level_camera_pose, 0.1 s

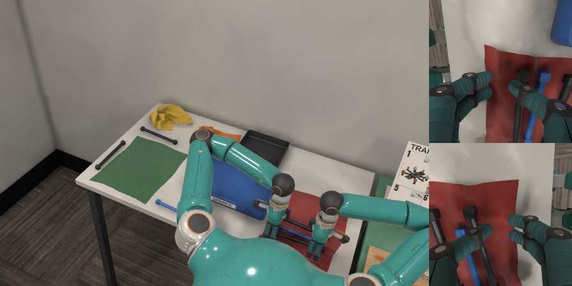R 387 1121 820, 0 100 1, -51 1 -86, 20, tips 0 -19 145, 12 18 146, -12 18 147. L 251 1120 887, 0 100 1, 43 -1 90, 20, tips 0 19 145, 12 -18 146, -12 -18 146. Base. Camera 1163, 3 64 77, 100 -5 0
R597780455500600501449501414020t500500500i500500500m500500500 L563780472500600501543499590020t500500500i500500500m500500500 B500500500

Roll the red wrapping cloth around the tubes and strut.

R597781454500600500449500414020i500499500m500499500
